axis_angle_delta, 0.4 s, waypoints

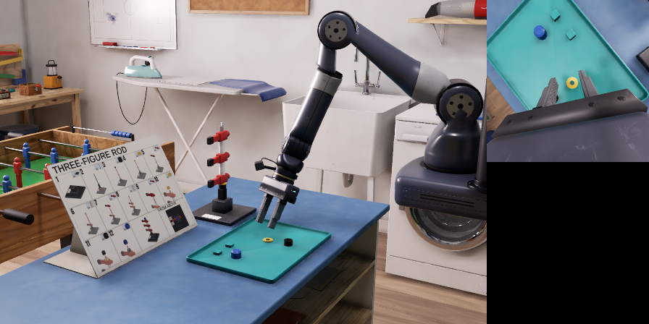R 491 241 804, 18 42 -89, 92 -39 0, 43. Base. Camera -308 1640 1407, 51 -82 -26, -85 -53 0

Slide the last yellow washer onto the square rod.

position: -0.1 -0.3 -4.3
base: 0.0 0.0 0.0
